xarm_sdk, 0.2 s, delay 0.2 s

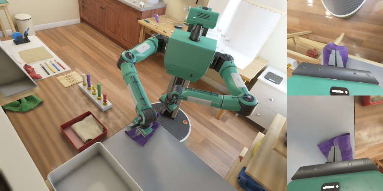R 704 -114 870, -14 -19 -97, -41 -88 23, 2. L 468 -40 866, -2 -26 -96, 40 88 -25, 2. Base. Camera 1306 21 1727, -72 -17 -67, -35 92 14
right.set_servo_cartesian([704.1, -113.6, 869.8, 166.8, 2.7, -25.7])
right.set_gripper_position(13)
left.set_servo_cartesian([468.1, -40.0, 866.4, -165.5, 4.9, 156.6])
left.set_gripper_position(14)
base.move(0.0, 0.0, 0.0)

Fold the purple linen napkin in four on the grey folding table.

right.set_servo_cartesian([713.5, -92.8, 857.8, 165.7, 2.6, -25.8])
right.set_gripper_position(3)
left.set_servo_cartesian([475.2, -23.9, 855.0, -163.8, 5.0, 156.8])
left.set_gripper_position(0)
